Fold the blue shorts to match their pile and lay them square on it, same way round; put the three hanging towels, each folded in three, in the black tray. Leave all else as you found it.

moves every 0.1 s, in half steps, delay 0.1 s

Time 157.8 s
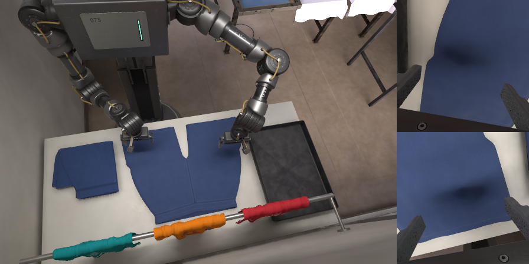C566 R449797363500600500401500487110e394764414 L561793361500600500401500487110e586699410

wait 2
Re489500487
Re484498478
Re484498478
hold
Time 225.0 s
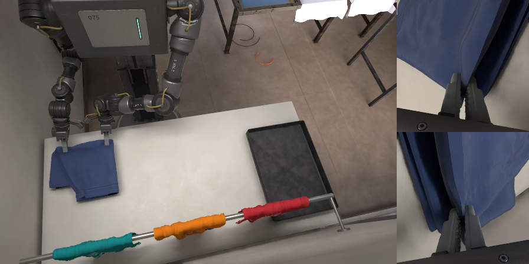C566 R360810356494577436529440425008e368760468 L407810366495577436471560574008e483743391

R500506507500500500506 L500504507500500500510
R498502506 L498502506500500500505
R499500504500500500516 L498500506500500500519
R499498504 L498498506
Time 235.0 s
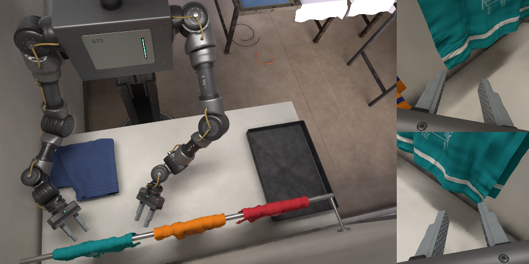C566 R403786258563534430446454429042e370758368 L461785270466536413425545548042e530721353

R495494478500500500497 L511484478500500500496
R495494478 L508486478
R497498479 L507492480
R503500481 L503498481
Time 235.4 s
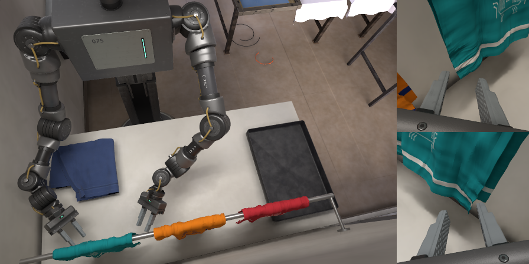C566 R402785253563533430446454429039e369755363 L463782265466536413425545548038e531719352

R507500482 L501500480
R509502484 L498502480
R510502485 L494502482
R513504488 L492502485
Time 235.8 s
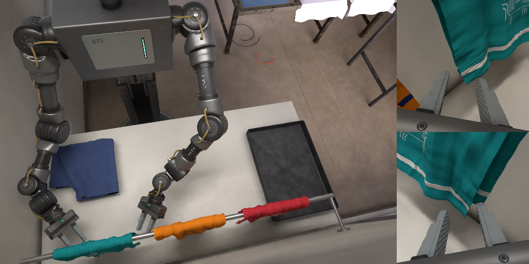C566 R404786250563534430446454429039e369753359 L463782261466536413425545548038e529719352

R515504492 L492504488
R515504495 L492506491
R516506500 L488506492
R517508501 L484508494e474504496
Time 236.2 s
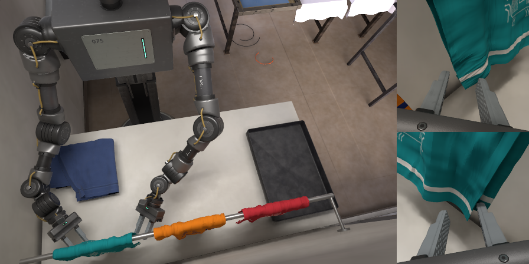C566 R407787248563534430446454429039e370752357 L461783258466536413425545548038e525720351

R519510503 L481510494e470506498
R520510501 L478510495e470508501
R520510501 L481510494e473510501
R517508501 L485506495
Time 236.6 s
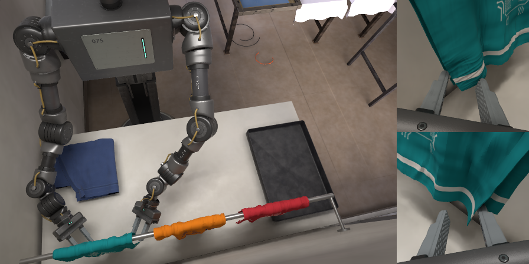C566 R411789248563534430446454429039e372753357 L457785257466536413425545548038e519721351

R512506502 L491506498
R506502502 L493502499
R502500501
hold
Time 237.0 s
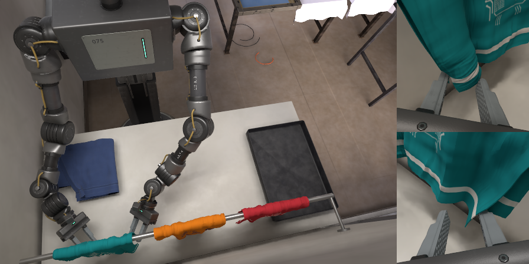C566 R413790249563534430446454429039e374753357 L455786256466536413425545548038e516722351

hold
hold
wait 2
R498498499500500500492 L503500500500500500492
R498498496500500500484 L504498498500500500490
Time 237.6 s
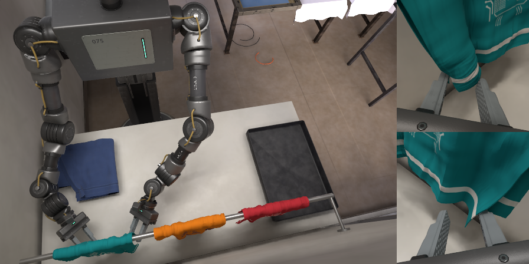C566 R413790248563534430446454429039e374753357 L455786256466536413425545548038e516722351

R498498496 L504498495500500500490
R498498496500500500488 L503498497500500500490
R498498496 L503498497500500500490
R498498496500500500493 L503498497500500500490
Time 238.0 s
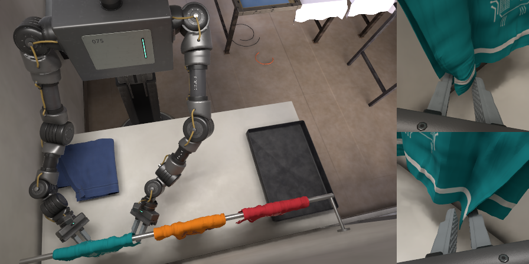C566 R413789248563534430446454429016e374753356 L456786256466536413425545548028e516722351

R498498496 L503498497500500500491
R498498496499500502495 L503498497500500500491
R498496496 L505498497500500500495
R498496496500500500500 L505498497500500500494
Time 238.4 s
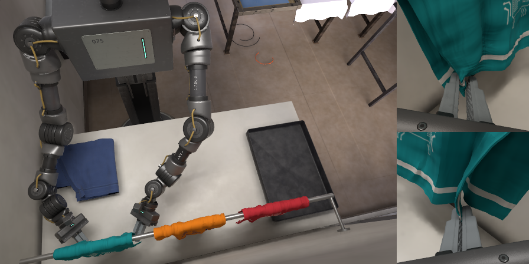C566 R412789247563534430446454429002e373752355 L456785255466536413425545548011e516722351

R500498497 L503498497500500500494
hold
R500500500
hold
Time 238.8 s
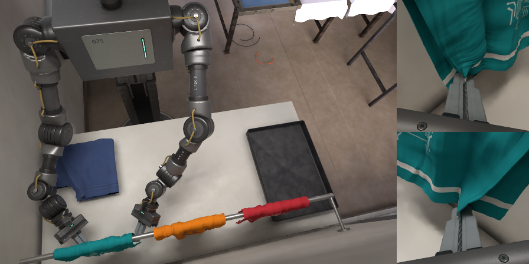C566 R412789246563534430447454429002e373752355 L457785254466536413425545548003e516722351

hold
hold
hold
hold
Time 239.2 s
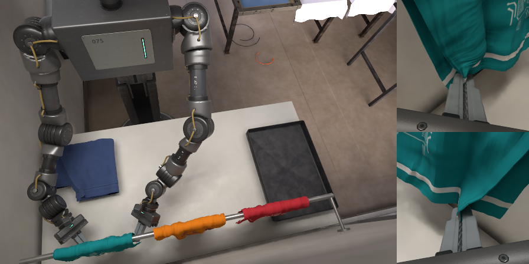C566 R412789246563534430447454429002e373751355 L457785254466536413425545548003e516722351

hold
hold
L500500503
R498502506504500501500 L499504510502500501500
R495506515507500501500 L499508517506500502500
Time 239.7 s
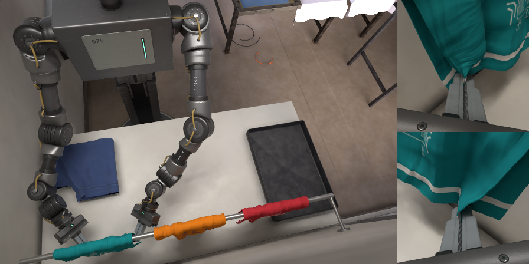C566 R412789246563534430447454429002e373751355 L457785255466536413425545548003e516722351

R492508522509500502500 L498512524509500502500
R489510528510500503500 L499514528512500502500
R490512531513500503500 L500518531514500502500
R488514532514500502500 L497520534514500502500
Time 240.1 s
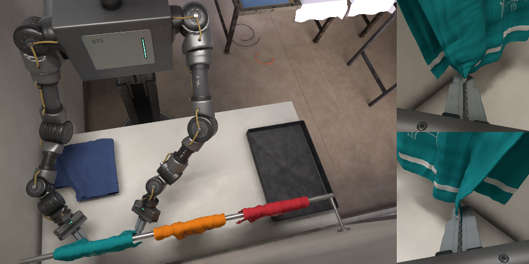C566 R410791251562540433447458426002e372753358 L457788260466541416424540551003e520722351

R487516534516500503500e499508517 L497522537516500503500e518494500
R489514535516500503500 L497522537517500504500e518494500
R490514536516500503500 L497518537516500503500e517496501
R490516536519498503500 L498520540516500503500e519500503
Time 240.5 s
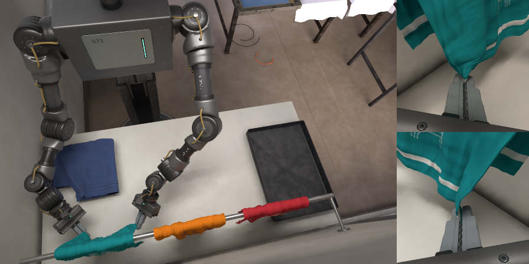C566 R407794258561548437448465422002e372756362 L456793267465550421423532555003e524721352

R491514535519498503500 L497520537517500504500
R493516533517500504500 L497520534517500504500
R494516532516500503500 L498518533516500503500
R497516531516500503500 L501518533517500504500
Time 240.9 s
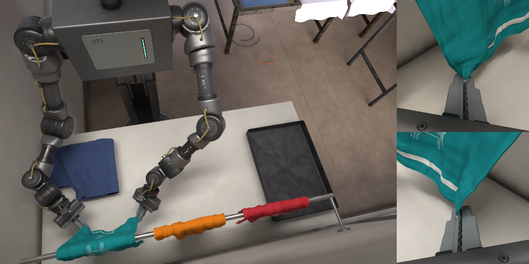C566 R406797265560558444449474418002e370757365 L455797275463558427422524558003e528721353

R497516531519500503500 L500518534519502503500
R498518533520500504500 L500520534520502504500
R498520533522498505500 L501520533520500504500
R498520533522498505500 L503520534520500504500e507494498
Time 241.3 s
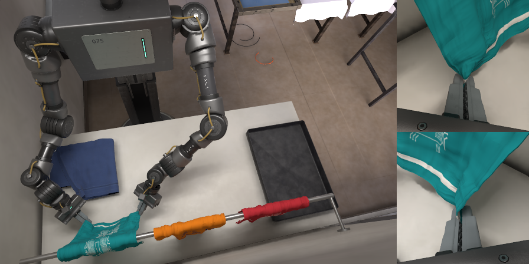C566 R405801272558566452449484415002e370758367 L456801282461566436422513561003e530721353

R500518531520500504500 L501518533520500504500
R500518531519500503500 L502516531520500504500
R501516530519500503500 L505514531519500503500
R499514528516500503500 L507514529516500503500
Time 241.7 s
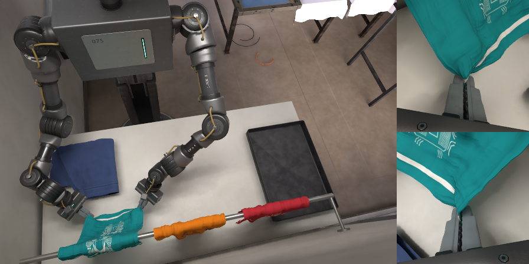C566 R405805279557574463450495414002e369757366 L456804289459574446422502562003e532721354

R501512527513500503500 L507512529513500503500
R502508525512500502500 L506508526512500502500
R508506525510500501500 L512504523509500502500
R515504523507500501500 L517504523507500501500
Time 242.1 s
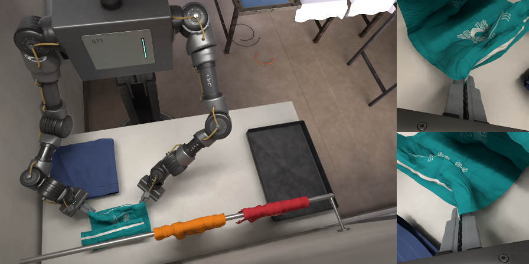C566 R405807284555578470450502414002e369757366 L457807295458578453421495562003e534721355

R523504522506500502500e501504508 L526504525507500501500
R532502522506500502500e494504510 L533504523
R539502522e497504510 L539502522504500501500
R543502524504498498500e508506512 L543502524504500501500
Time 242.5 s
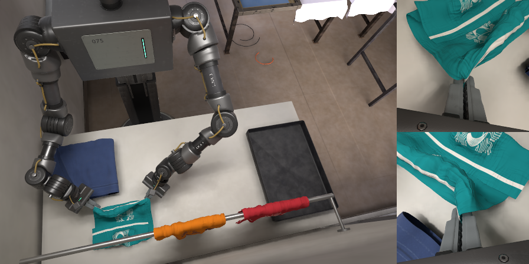C566 R411808289554580473449505414002e369758368 L463807300458579456421492561003e540721357

R546502523504500498500 L544502522504500501500
R547500522503500500500 L544502522
R547500522502500501500 L543502521e537490516
R543500521502500501500 L543500521502502501500
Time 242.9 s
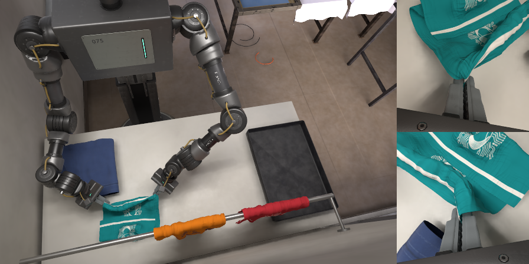C566 R420808293554580475450507414002e372760371 L472808304457580458421490561003e548720360

R543498521 L541498519
R541494519498500499500 L541496519500500500500
R544490519 L541490519496500499500
R544488519496500499500 L544486519496500499500
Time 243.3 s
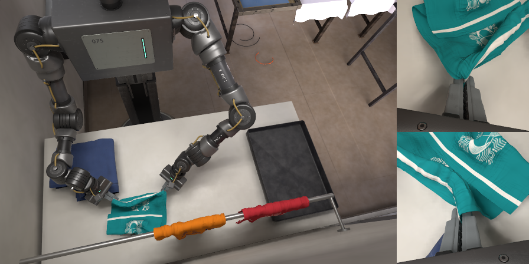C566 R429807298554580475450507414002e378761375 L481807308457580458422490562003e556717364

R546484520494500498500 L547484522496500499500
R546482520493500499500 L547482519493500499500e543482526
R544480519493500499500 L545480518493500499500
R541480517494500498500 L541480517493500499500
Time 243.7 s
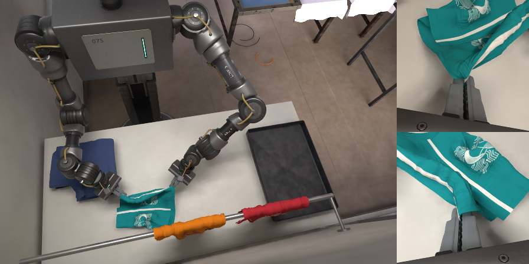C566 R439804302555579471450504414002e383763381 L491804313458578455422494562003e566715370

R538482514494500498500 L536482513494500498500
R534484513496500499500e523504522 L532484512496500499500
R525486511496500499500e518504518 L526486509496500499500
R518490507e511502512 L518490507
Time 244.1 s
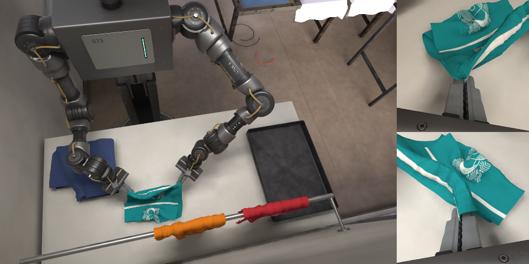C566 R446800305555577468450501414002e387764386 L499800315458577452422497562003e573712375

R507496504e505502507 L509496505
L502498501
R500500500
hold
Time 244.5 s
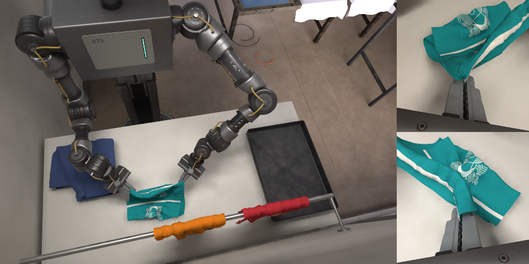C566 R448799305555577468449500414002e389764387 L500799316459577451422497562003e575711377

hold
hold
hold
R503490500496500499500 L501490498496500499500
R507478498491500498500 L505478497491500498500
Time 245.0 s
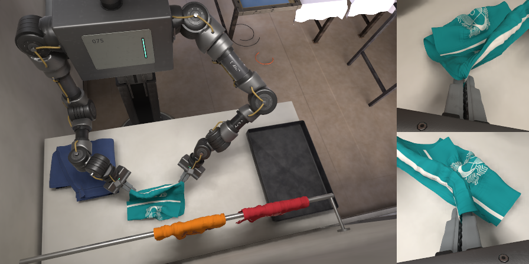C566 R448799305555577468450500414002e389764387 L501799316459577451422497562003e575711377

R511468496488500498500 L511468496488500498500
R512462495487500497500 L514462496487500500500
R514458493485500495500 L515458495486500498500
R516454493484500497500 L516454493484500497500e521480515
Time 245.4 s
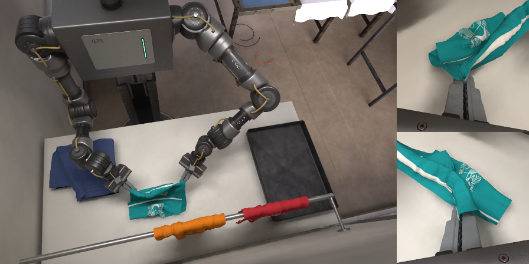C566 R450793305557573462450494414002e389764389 L502793315459573445422503562003e578709380

R516450493484500497500 L515450492483500496500
R516446493483500496500 L518446491483500496500
R516444493480500496500 L519444493481500497500
R518442491480500496500 L518444491481500497500
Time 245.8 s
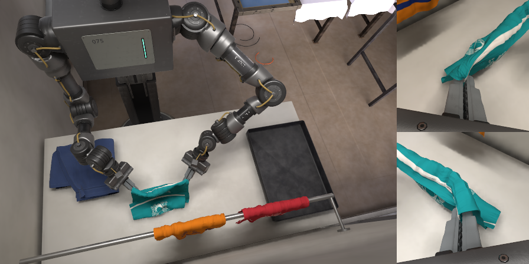C566 R454783303558567454449486415002e390765391 L506783314461567437422513561003e583705384

R518444491481500497500 L518444491481500497500
R516444490483500496500e513498506 L516444490483500496500
R516446490483500496500 L516448490484500497500
R515446489484500497500 L515446489484500497500e514480514
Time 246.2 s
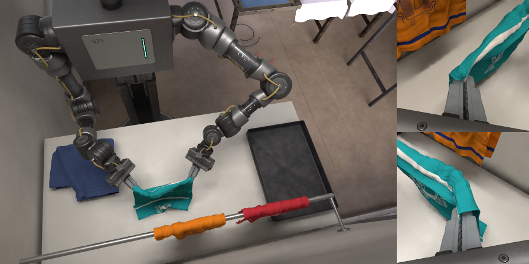C566 R457771301560559446449476417002e392765392 L510771312463560429423522559003e587702389

R515446489484500497500 L515446489484500497500e512482513
R516446487485500495500 L516446487484500497500e512482513
R516444485487500497500 L514444486486500498500
R514440483486500498500 L517440483486500498500
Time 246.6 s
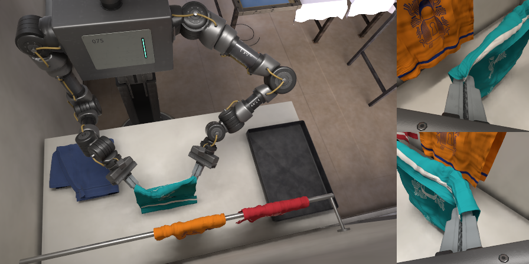C566 R461760299562551440448468421002e395764391 L513760310464552423423531556003e590698392

R516438482484500497500 L516438482484500497500
R517438483484500497500 L517438480484500497500
R516438482484500497500 L517438480486500498500
R517436480484500497500 L517438480487500497500
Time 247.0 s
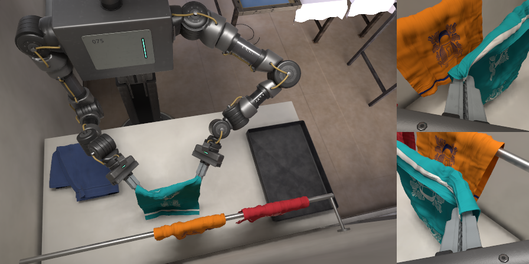C566 R464747295563543435448461424002e398763387 L517747306465544417424538552003e593694396

R515438479487502497500e499490465 L516440482487498497500
R514440480487502497500e491490458 L514440480487500497500
R513448482487500497500e500490466 L513446482487500497500
R511452483488500498500 L513448482488500498500
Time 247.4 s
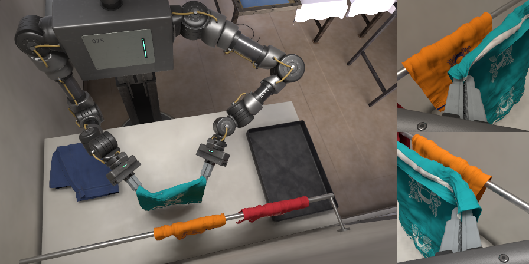C566 R468734291563535430447454429002e398761380 L520734302466537413425544548003e594689397

R512456486490500499500 L512456486490500499500
R510460488491500498500 L510462488491500498500e503482500
R506468490494500498500 L508472491493500499500
R504478493496500499500 L504478493496500499500
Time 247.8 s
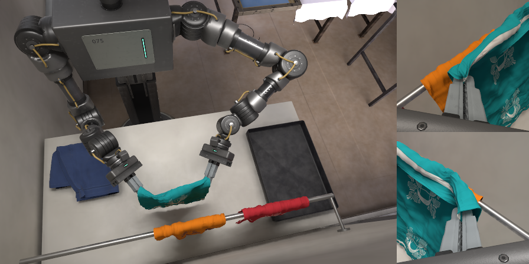C566 R470725288564529428446450432002e401759375 L523725299466531411425549545003e595686398

R501488496 L501488496497500500500
L501494498
hold
hold
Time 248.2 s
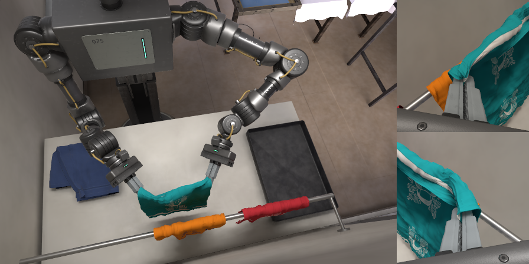C566 R471722287564527428446449433002e402758373 L523722297466529410425550544003e596685399

hold
R498506506 L498506506501500498500
R497514510503500500500 L497514510503500500500
R496520517504500501500 L496520517504500501500
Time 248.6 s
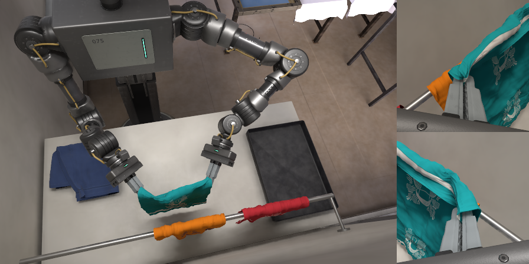C566 R471722287564527428446449433002e402758373 L523722298466529410425550544003e596685399

R496524520504500501500 L496524520504500501500
R495528522504500501500 L496528523507500501500
R496528523506500502500 L496530523507500501500
R495530525507500501500 L495532525507500501500
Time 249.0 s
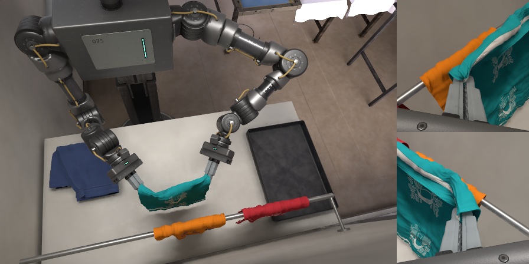C566 R470727291564530429446451431002e400760378 L523727302466532411425548546003e596687400

R495532525507500501500 L494532526507500501500
R494534526507500501500 L494532526506500502500
R494532526506500502500 L494534526506500502500
R494534526506500502500 L495534527507500501500
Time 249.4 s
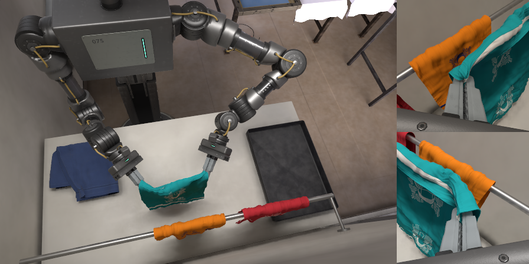C566 R469734296563534431447454429002e398762384 L521734307466536413425545548003e596689402

R494536529509500502500 L494534529507500501500
R492538530509500502500 L492536530507500501500
R492538530507500501500 L492538530507500501500e500508506
R494538532507500501500 L494540532509500502500
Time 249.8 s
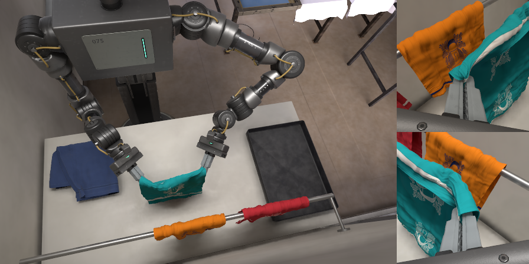C566 R468742302563539433447458426002e396764391 L520741313466540415424542550003e596692404

R493538533509500502500 L494538532509500502500
R494540535509500502500 L494540535509500502500
R494540535509500502500e495502549 L491540535509500502500
R493542533509500502500e495502549 L491542535509500502500
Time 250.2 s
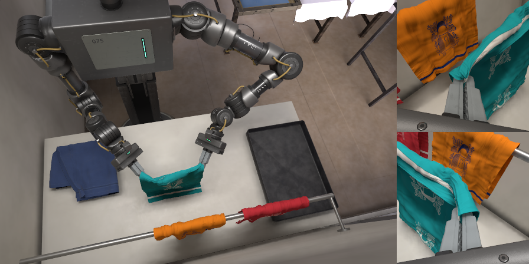C566 R466750309562543435448461424002e393765399 L519750320465545418424537553003e596695406

R493540533509500502500e492502543 L491542535507500501500
R493542533509500502500e488502539 L493542533509500502500
R493540533509500502500 L493538533509500502500
R493540533509500502500 L493540533510500501500
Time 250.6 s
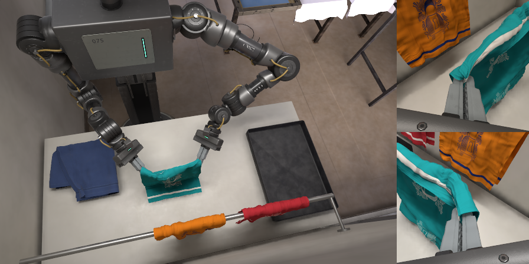C566 R465759316562548438448465422002e392765409 L517759327464549421423533555003e595699408

R493540533509500502500 L493540533510500501500
R493542533510500501500 L493540533510500503500
R493542533512500502500 L493542533510500503500
R493542536512500502500 L493544533512500502500
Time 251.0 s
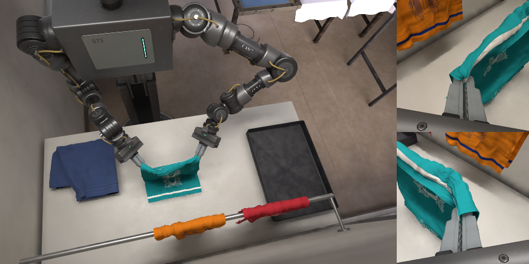C566 R464767323561553441448470420002e389765416 L516767334464554424423528557003e595702410

R493542536512500502500 L493542533512500502500
R493542533512500502500 L493542536512500502500
R493542533512500502500 L493540536512500502500
R494542535512500502500 L494542535512500502500e496510499
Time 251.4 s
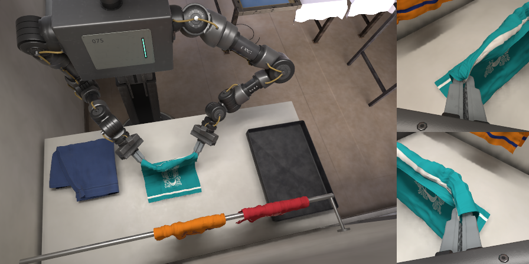C566 R462776331560559446449476418002e386764422 L514776341463560429422522559003e594705411

R494540535512500502500 L493542533512500502500e495510496
R493538533510500503500 L494540532512500502500
R493540533510500503500 L493538533512500502500
R494538532512500502500 L493536533509500502500
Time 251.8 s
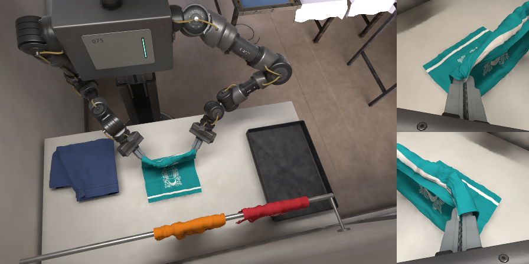C566 R461785338559564450449482416002e384763428 L513785348462565434422516560003e593708411

R492538530512500502500 L492536530509500502500
R492536530512498502500 L494536529510500501500
R492536530510498503500 L494536532512500502500
R494536532510500501500 L494536532512500502500
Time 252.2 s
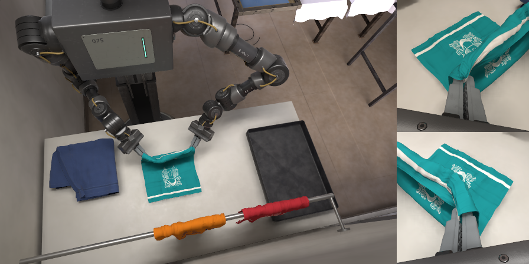C566 R459793344558568456450487415002e382763431 L512793355461569439422510561003e592711412

R494536535510500501500 L493536533510500503500
R493536533510500503500 L493536533509500502500
R493536533510500503500e500494518 L493536533510500501500e493514496
R494536532512500502500e500494518 L494536532512500502500e492512494
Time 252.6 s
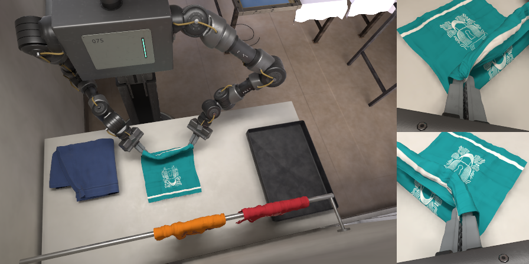C566 R458801351557572461450493414002e380761434 L510800362460572444422504562003e590714413

R494536532510500501500 L494536532512500502500e493512496
R492534530510500501500 L494534532509500502500
R492532530509500502500 L494532529509500502500
R495530527509500502500 L495530527509500502500
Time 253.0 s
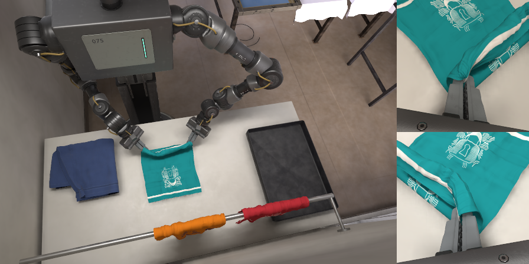C566 R457808358556576466450499414002e379760438 L509808368459576449421499562003e588717413

R496528526509500502500 L495528525509500502500
R496524520507500501500 L495524522507500501500
R496520517507500501500 L496520517506502500500
R495516515 L497516516504500501500
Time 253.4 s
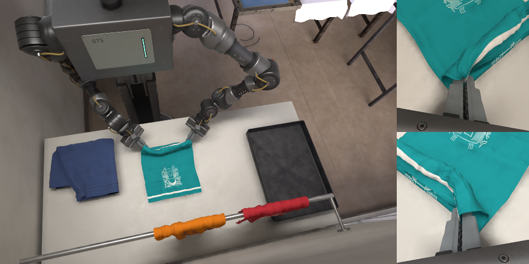C566 R456814363555578470450503414002e378760440 L508814374458578454421494562003e587720413

R498512512504500501500 L498512512504500501500
R499506507
hold
hold
